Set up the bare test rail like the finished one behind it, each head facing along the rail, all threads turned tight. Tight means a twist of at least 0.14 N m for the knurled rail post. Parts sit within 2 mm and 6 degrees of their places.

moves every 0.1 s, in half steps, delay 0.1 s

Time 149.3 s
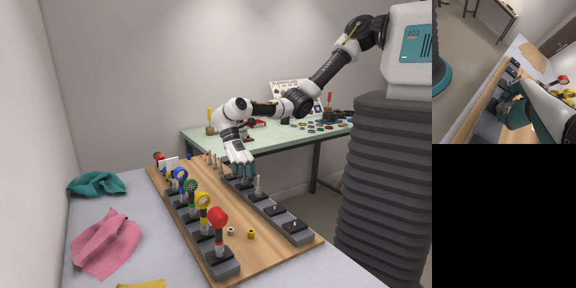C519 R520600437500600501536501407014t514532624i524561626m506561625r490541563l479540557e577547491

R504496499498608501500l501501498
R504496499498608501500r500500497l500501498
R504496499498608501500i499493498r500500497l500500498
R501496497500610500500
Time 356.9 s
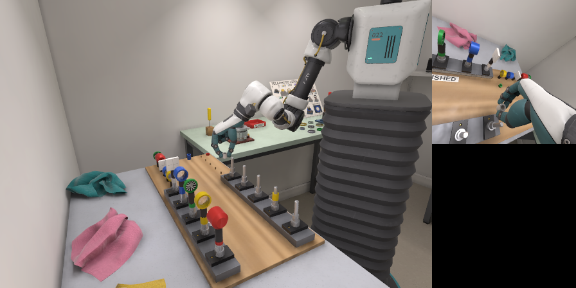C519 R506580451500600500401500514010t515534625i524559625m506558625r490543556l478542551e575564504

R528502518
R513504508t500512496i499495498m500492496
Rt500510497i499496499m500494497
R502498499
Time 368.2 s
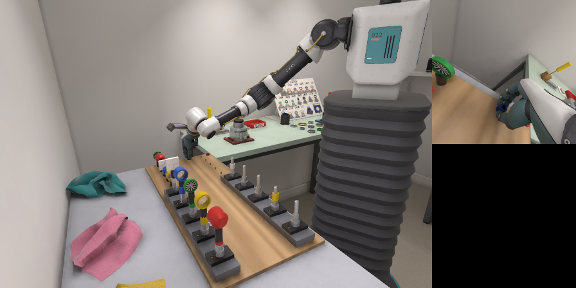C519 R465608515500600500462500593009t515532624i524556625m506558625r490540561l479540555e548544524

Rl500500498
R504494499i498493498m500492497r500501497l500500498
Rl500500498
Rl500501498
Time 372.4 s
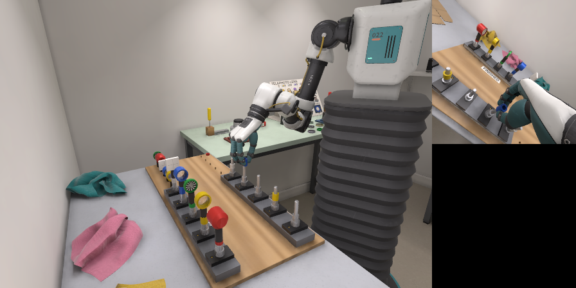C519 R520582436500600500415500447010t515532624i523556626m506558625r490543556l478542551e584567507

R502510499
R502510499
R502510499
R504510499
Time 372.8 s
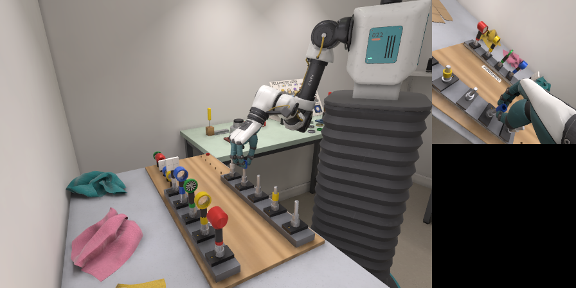C519 R520584436500600500415500447010t515532624i523556626m506558625r490543556l478542551e585567508

R504510499
R502510499
R502510499
R502510499
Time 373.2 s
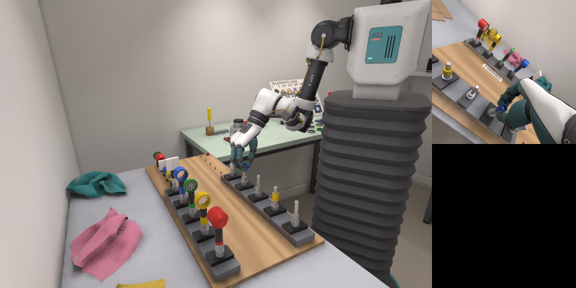C519 R520586437500600500415500447009t515533624i523556626m506558625r490543556l478542551e586567508

R502510499
R502510499
R504510499
R504510499
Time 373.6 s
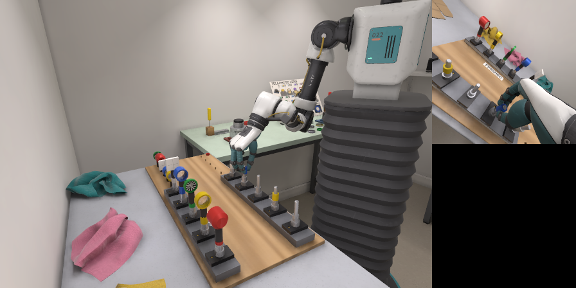C519 R520589437500600500415500447010t515532624i523556626m506558625r490543556l478542551e587567509

R502510499
R501508497
R501506497
hold
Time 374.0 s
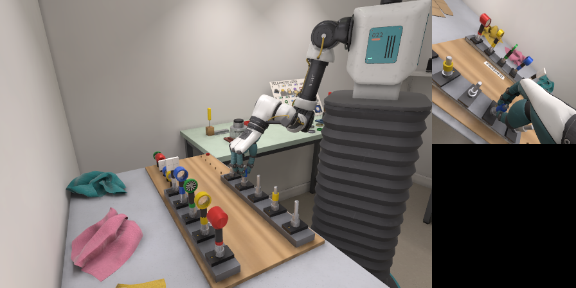C519 R520591437500600500415500447010t515532624i523556626m506558625r490543556l478542551e588568509

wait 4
R502500499
hold
hold
Rt501511497i500495499m499494498
Rt500504499i500498499m500498499
Rt500499500i500501500m500501500
Rt500497500i500503500m500503500
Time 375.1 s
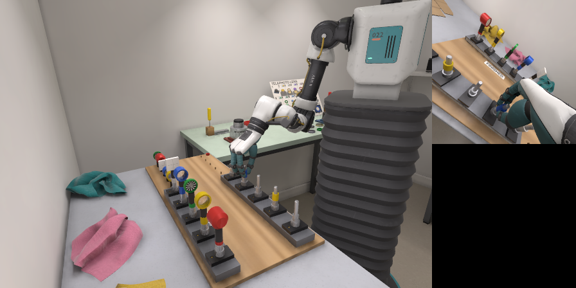C519 R520592436499600500415499447010t515532625i524556626m506558626r490543556l478542551e588568509

Rt500495500i500505500m500505500
R501498497t500485500i501519500m500516500r500500503l500498504
Rt500488500i499516500r500499504l500499503
Rt501493500m500510500r500498507l501498506
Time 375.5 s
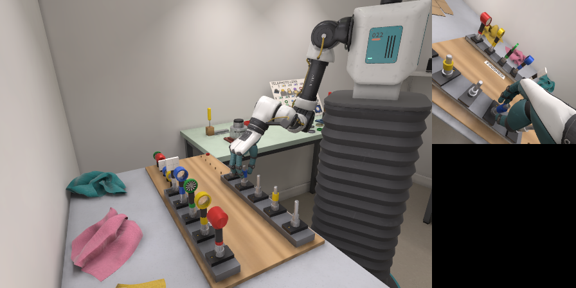C519 R520592437500600500415500447023t514526625i524563626m506565626r490542556l478541551e588568509

Ri499502500r500499504
Rr500500504l500500503
Rr500500502l500500502
Rr500500502l500500502
Rr500500502
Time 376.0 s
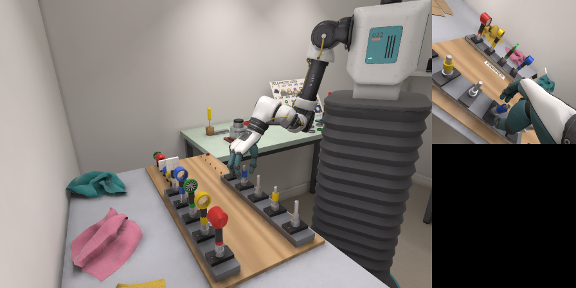C519 R520592436500600500415500447040t515519625i523574626m506575626r490541564l478539558e588568509

Rr500500502
hold
R502496499r500499501
R502492499
R502478499
R502462499
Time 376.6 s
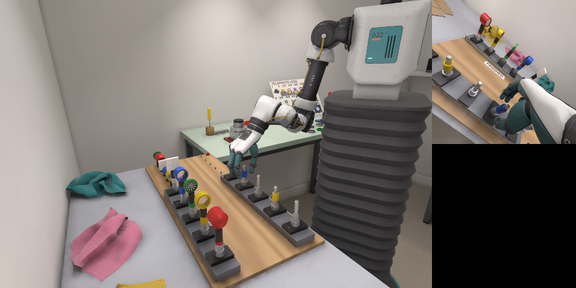C519 R520591436500600500415500447040t515519625i523574626m506575626r490540566l478539559e588568509

R501450497
R498450501500502500500
R487462505500510500500
R470476511502520499500
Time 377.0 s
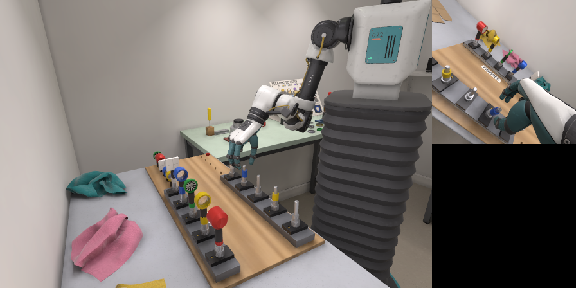C519 R520583437499600500415499448040t515519625i523574626m506575626r490540566l478539559e585567508

R448488521502536499500
R425492528500550500500
R405498538500566500500
R390500543500574500500
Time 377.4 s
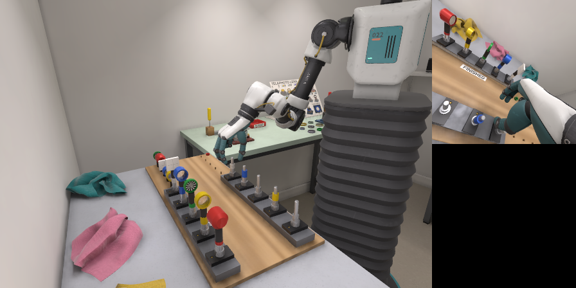C519 R508581441500600500404500473040t515519625i523574626m506575626r490540566l478539559e577565507

R381510546501582502500
R381524546501582502500
R392546542501576502500
R404562540501566502500
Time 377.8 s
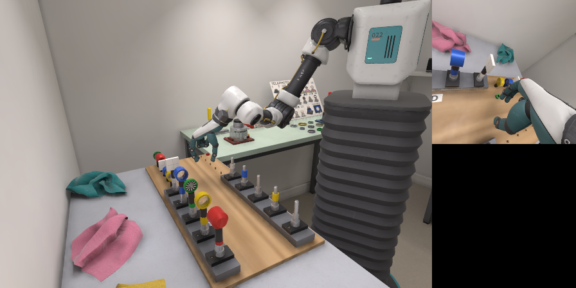C519 R484585451500600500404500528040t515519625i523574626m506575626r490540566l478539559e563559501

R428570530500552500500
R445570524501540502500
R469558513501524502500
R486542507501512502500
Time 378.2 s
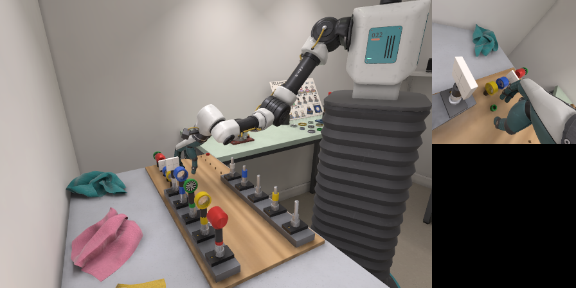C519 R469598457500600500419500558040t515519625i523574626m506575626r490540566l478539559e556553491

R496524501
R500510500500502500500
R502502499
hold
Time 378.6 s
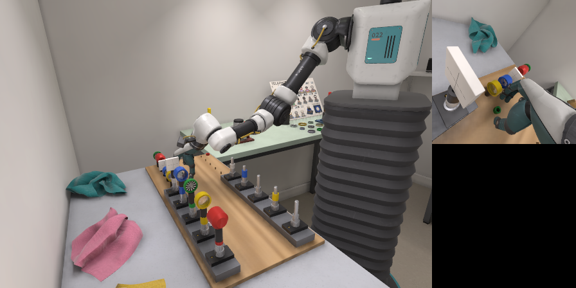C519 R468603457500600500421500561040t515519625i523574626m506575626r490540566l478539559e555552487

hold
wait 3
R504494501
hold
hold
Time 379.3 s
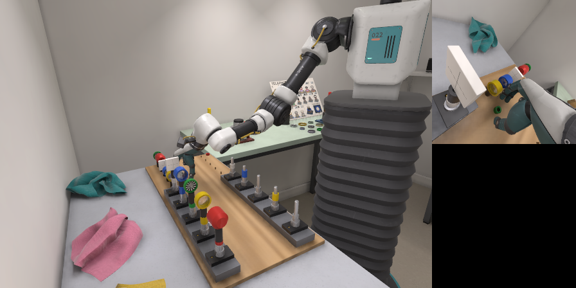C519 R468603457500600500421500561040t515519625i523574626m506575626r490540566l478539559e555552487

hold
hold
R503496501
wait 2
R503500501t500506500i500493500m500494500
R503506501
R503514501t500506500i500493500m500494500
R503518501t500505500i500493500m500494500
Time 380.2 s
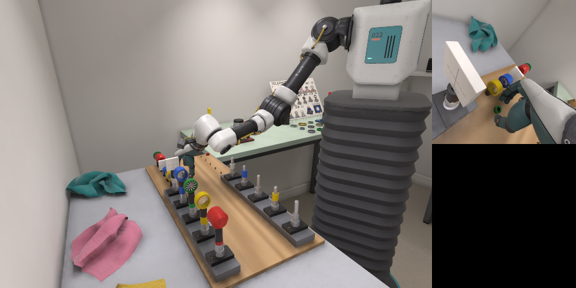C519 R468605457500600500421500561030t515524625i523568626m506570626r490540566l478539559e555552487

R503518501t500505500i500493500m500494500
R503512501t500505500i500493500m500494500
Rt500505499i500492499m500494499
Rt500505500i500493500m500494500
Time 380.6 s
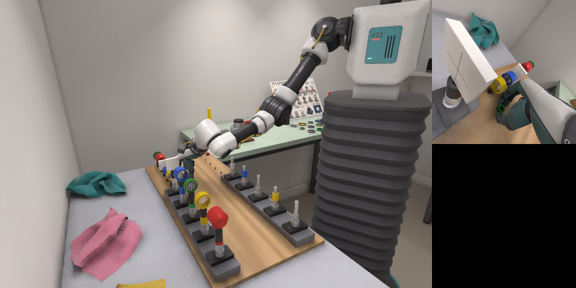C519 R468608457500600500421500561017t516529625i523560626m506563626r490540566l478539559e556552486

Rt499505500i500493500m500495500
Rt500499500i500499499m500495500
Rt500503499i500495498m500499499
Rt501509497i499494497m500497498r500500499
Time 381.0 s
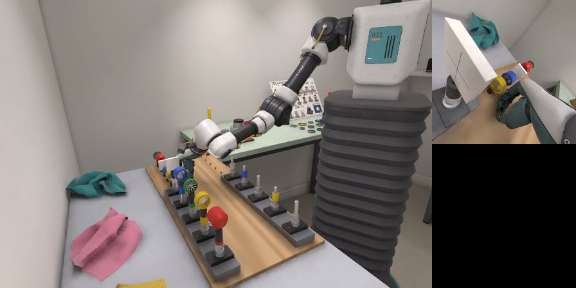C519 R468608458500600500421500561012t515529625i524556626m506558626r490540566l478539559e556552486

Rt502516496i499492498m500496498r500500497l501500497
Rt502514496i498494498
Ri498493498r500500497
Rr500500497l501500498
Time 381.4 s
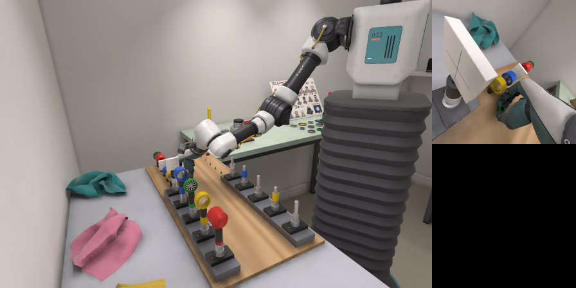C519 R468608458500600500421500561009t515532624i525555626m506558626r490540563l479539557e556552486

Rm499494497l501500498
R504492499i498492497r500500497l500500498
R506482498500498500500t502512497r500500497l500500498
R514462493500490500500t502513496m500494497l500500498
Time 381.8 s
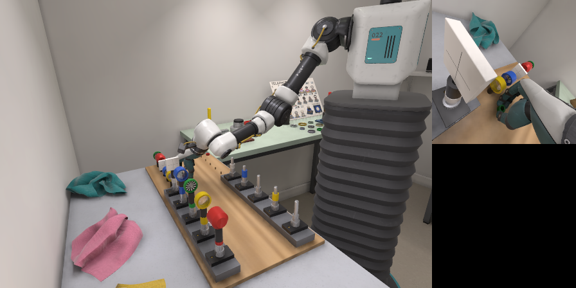C519 R468608457500600500421500561009t515532624i524555626m506558625r490540560l479539554e556552486

R529440486500478500500r500501497l500501498
R548422473500460500500t502514496
R566412460500446500500t502515496m500493497l500501499
R580412451500432500500i498492497r499501499l500501499
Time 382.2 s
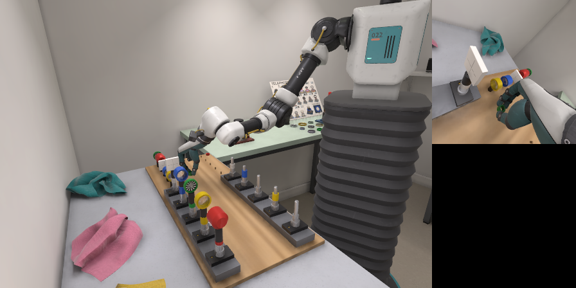C519 R474596453500600500411500545009t515532624i525554626m506558625r490541557l479540552e558555492

R598416440500418500500t503515495
R610430432500406500500r500502499l500501499
R618452426500400500500
R619472424500398500500
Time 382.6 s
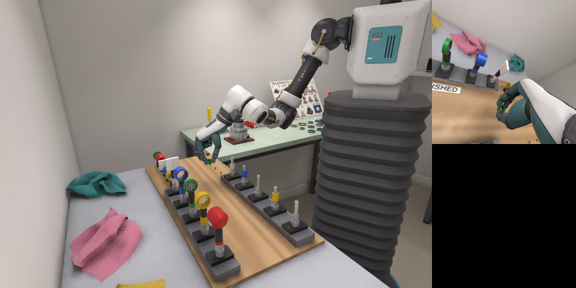C519 R493581442499600500401499490008t515532624i525554626m506558625r490542556l478542551e566560501

R619486424499398498500
R614492426499402498500
R604496434499410498500
R588500443499424498500
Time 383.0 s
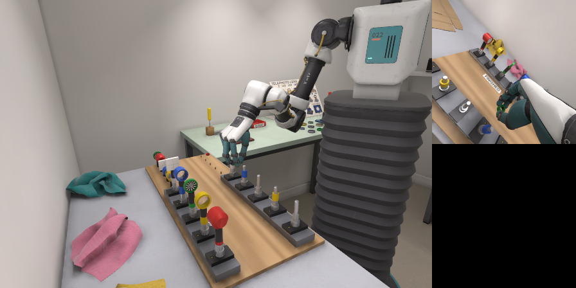C519 R516579427499600500429500429008t515532624i525554626m506558625r490543556l478542551e576564502

R564504458499444498500
R544508469499462498500
R526506482499480498500
R514502491499490498500
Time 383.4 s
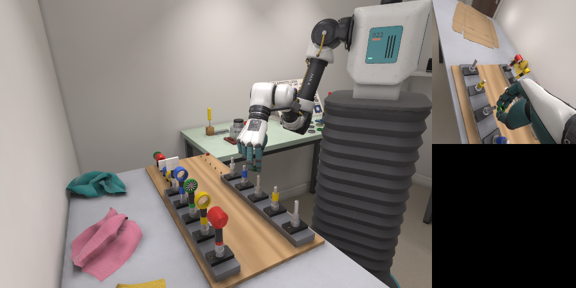C519 R528580420500600500459500409008t515532624i525554626m506558625r490543556l478542551e581566498

R505500496
hold
hold
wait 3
R501498497
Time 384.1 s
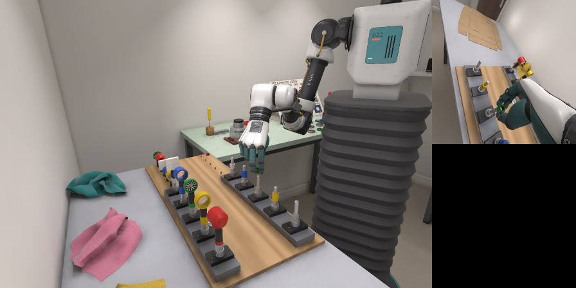C519 R529580419500600500461500408008t515532624i525554626m506558625r490543556l478542551e581566497

hold
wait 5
R504500499
R504504499
R506508498
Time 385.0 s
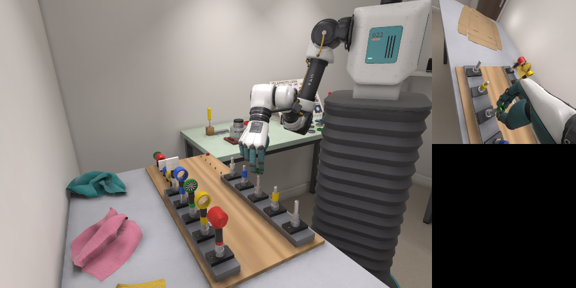C519 R529581419500600500461500408008t515532624i525554626m506558625r490543556l478542551e581566497

R504506499i497491497r499501500
R504504499
R502506499
R502508499
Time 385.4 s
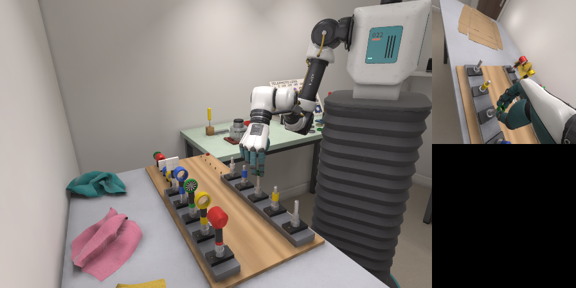C519 R529582419500600500461500408009t515532624i524555626m506558625r490543556l478542551e583567497

R502510499
R502510499
R504510499
R502510499
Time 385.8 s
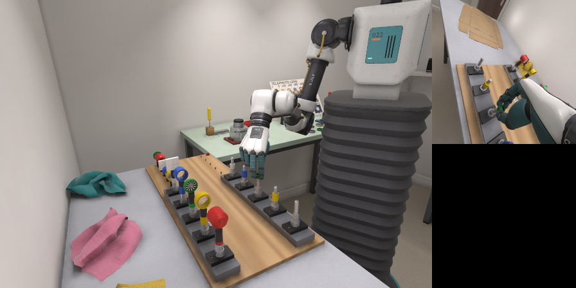C519 R529585419500600500461500408009t515532624i524555626m506558625r490543556l478542551e583567498

R502510499
R502510499
R504508499
R502510499
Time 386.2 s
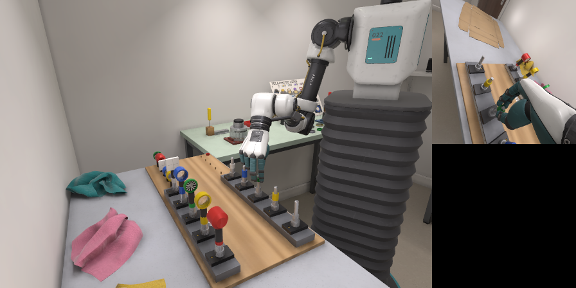C519 R529587419500600500461500408009t515532624i524554626m506558625r490543556l478542551e584567498

R502510499
R503510501
R503508501
R502510499
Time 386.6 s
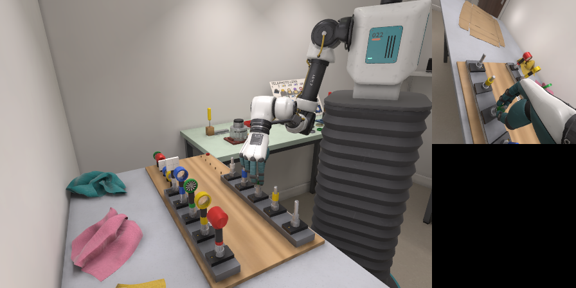C519 R529590419500600500461500408009t515533624i524554626m506558625r490543556l478542551e585567498

R502512499
R502510499
R502506499
R502502499
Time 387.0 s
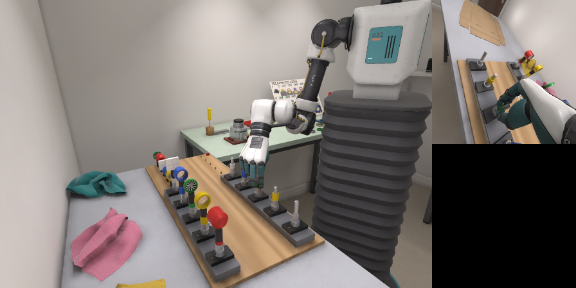C519 R529592419500600500461500408009t515532624i524555626m506558625r490543556l478542551e586567499

hold
hold
Rt501507498i499495498m500496498
Rt500499500i500499500m500499500
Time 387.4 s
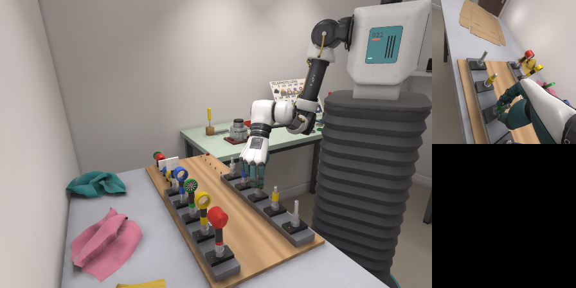C519 R529593419500600500461500408009t515532624i524554626m506558625r490543556l478542551e586567499

Rt500498500i500502500m500502500
Rt500496500i500504500m500505500
Rt500491500i500514499m500511500r500499502l500499501
Rt500479500i500530498m500521500r500498506l501497503
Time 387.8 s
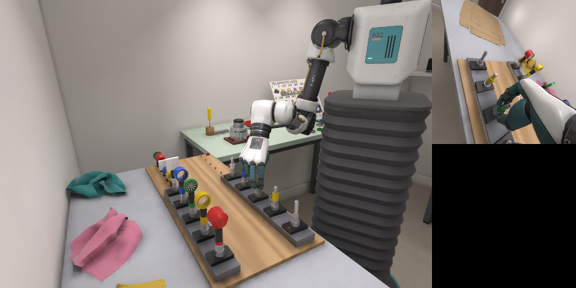C519 R529593419500600500461500408015t515529624i525557626m506561625r490543556l478542551e586567499

Ri499523499m500522500r500499504l501498505
Ri499517500m500515500r500497504
Rt500496500i499505500r500498504l500500502
Rr500499504l500501503
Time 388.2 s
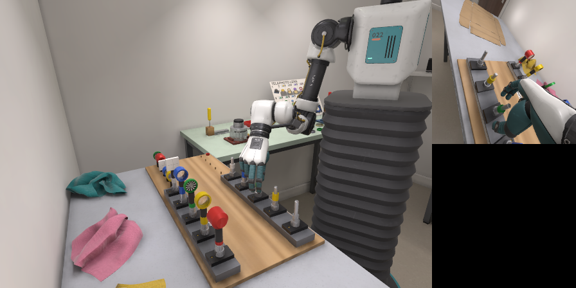C519 R529593419500600500461500408057t515510624i524583625m506583625r490541561l479539555e586567499

Rr500501503
Rr500500502l500500503
hold
Rr500500501
R502496499
R502494499l501500501
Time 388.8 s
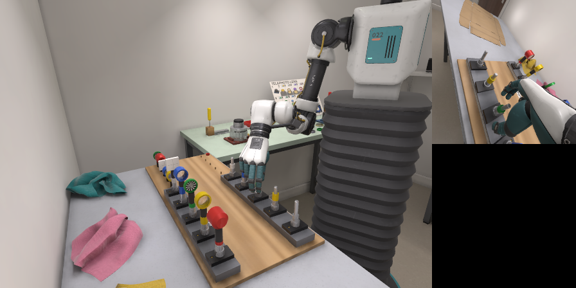C519 R529593419500600500461500408060t515509625i524585625m506584625r490540566l478539559e586567499

R502480499
R502458499
R502436499
R504422499
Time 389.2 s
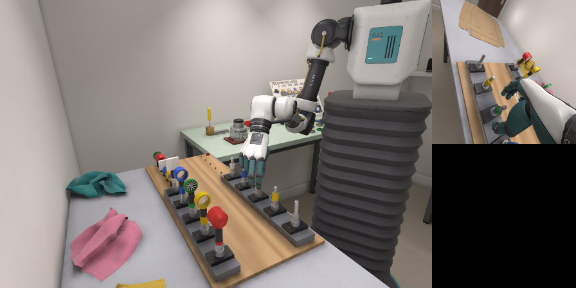C519 R529588419500600500461500408060t515509625i524585625m506584625r490540566l479539560e585567498

R504424499
R502442499
R502466499
hold
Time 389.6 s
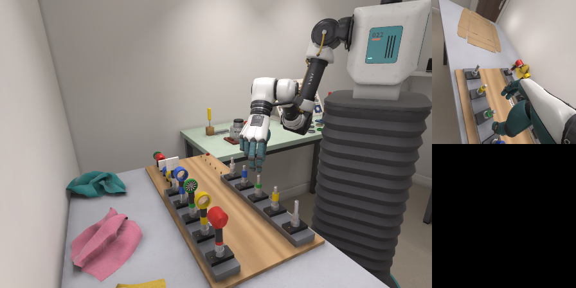C519 R529576419500600500461500408060t515509625i524585625m506584625r490540566l479539560e580566495

R502494499
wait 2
Rt500499500i500501500m500499500
Rt500495500i498506501m499488496
Rt500487500i495514500m499470481
Rt500482499i494518499m499464462
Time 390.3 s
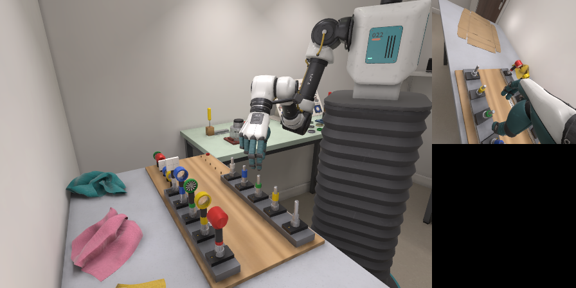C519 R529574419500600500461500408061t515508625i523587626m506581625r490540566l479539560e579566495

Rt500483498i493513498m501473458
Ri497507498m501488472
Ri497502499m501497486
Rm500499494
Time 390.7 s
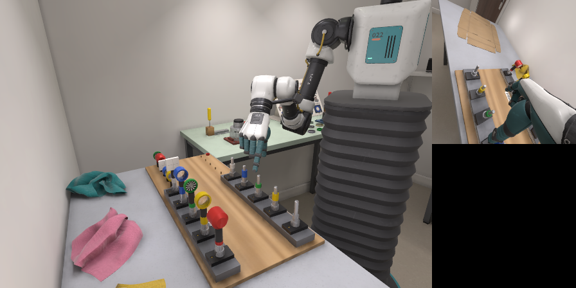C519 R529574419500600500461500408070t515489623i516604624m506544581r490540566l479539560e579566495

Rm500500496
hold
Ri500501500
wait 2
R498498507501504502500t500516501i500489501
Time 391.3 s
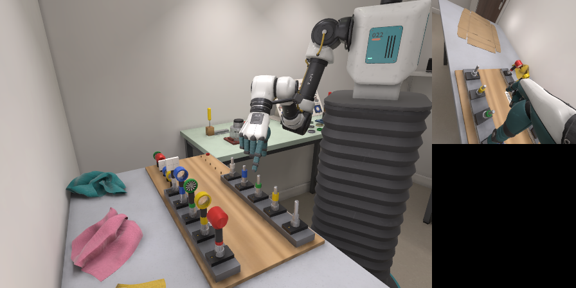C519 R529574419500600500461500408072t515488623i515605624m506544575r490540566l479539560e579566495

R491496518499510503500t500517500i500483500
R477496536499520503500t500515498i500484497
R460498554500532500500t500510492i500486487
R439498574500546500500t501512484i501488484
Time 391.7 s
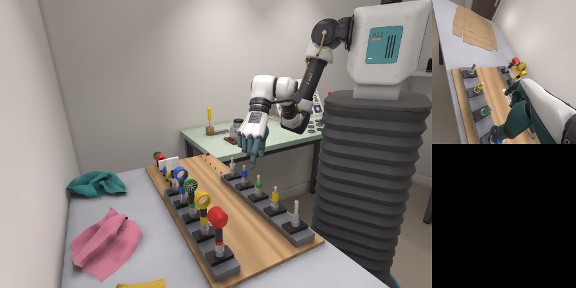C519 R527574422499600500455499411047t515504623i515589624m506544575r490540566l479539560e578565499

R424498584500558500500i502490487
R411496591500568500500t501511490i502490494
R405498591500572500500t500504498i500501500
R400496590500580500500t500504498i500498499m500500498r500500499l500500499
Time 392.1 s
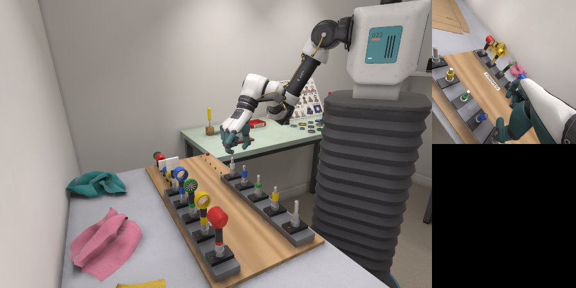C519 R512574438500600500425500433028t516517608i517575608m506544575r490540566l479539560e566558519

R400498590500584500500t500503499i500496500m500500499r500500499l500499500
R402496594501590502500t501503499r500499500
R407498598503594501500t501503500m500500501r500500501
R416496606502604499500i500499500
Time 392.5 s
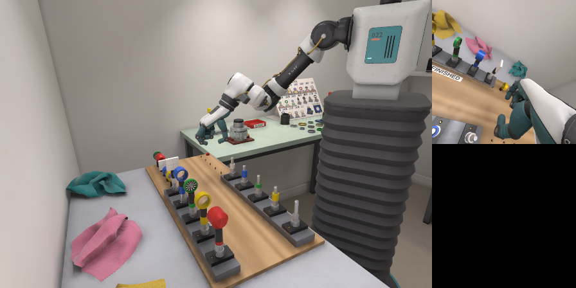C519 R492574457500600500401500484020t516522606i517571608m506544573r490540566l479539560e554546530

R430500614500608500500
R450508622500612500500i500498499r500500499l500501500
R469524628502612499500t500503499i501495498m500500498r500500497l500501498
R493544632502610499500t500501500i500501500m500500501r500500499l500501500
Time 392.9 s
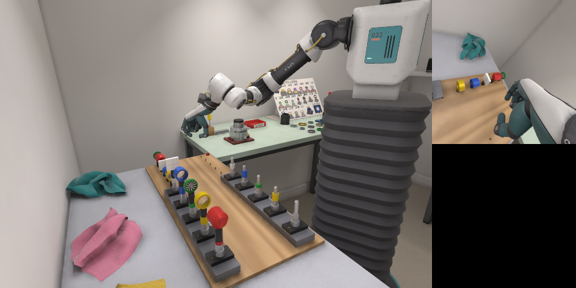C519 R478575476500600500411500545018t517524607i517569608m506544574r490540567l479539560e547540530

R513564633502606499500i500502501m500500501
R531582631502600499500m500500501r500500501l501500501
R541590623502590499500r500500501
R545590605500574500500
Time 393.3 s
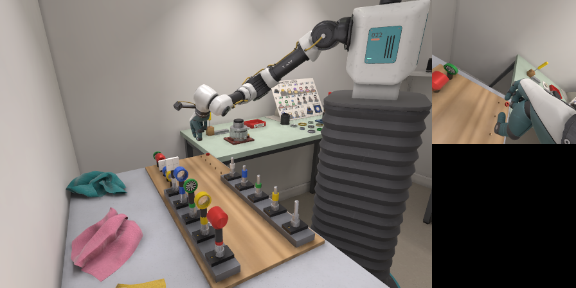C519 R477587506500600500473500596017t517525607i517569608m506544575r490540565l478540560e546535535

R541576581500558500500
R534560556500540500500
R522540533502524499500
R512522517502512499500
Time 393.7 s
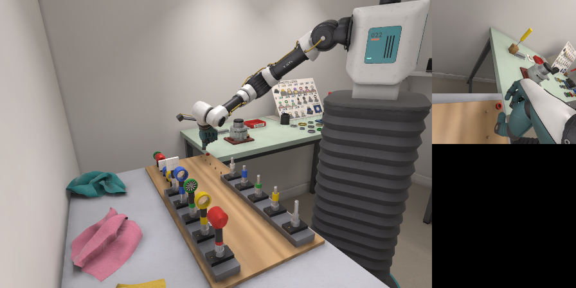C519 R485604524500600500516500599017t517525607i517570608m506544574r490540566l479539560e548534539

R506508506500506500500
hold
R503498501
hold
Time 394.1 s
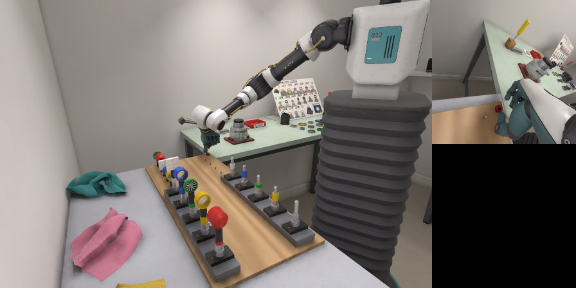C519 R487607526501600500522500598017t517525607i517570608m506544574r490540566l479539560e549536539

hold
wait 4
R504500499
R504504499
R503508497
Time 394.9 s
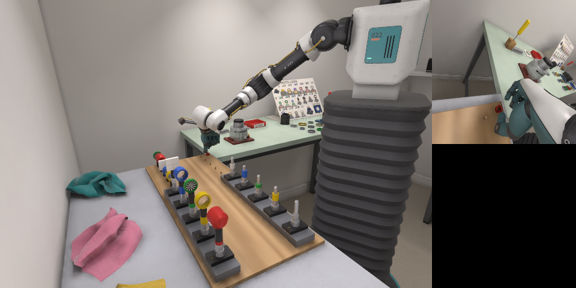C519 R486607526501600500522500598017t517525607i517570608m506544574r490540566l479539560e549536539

R501508497
R501508497
R501508497
R504508499
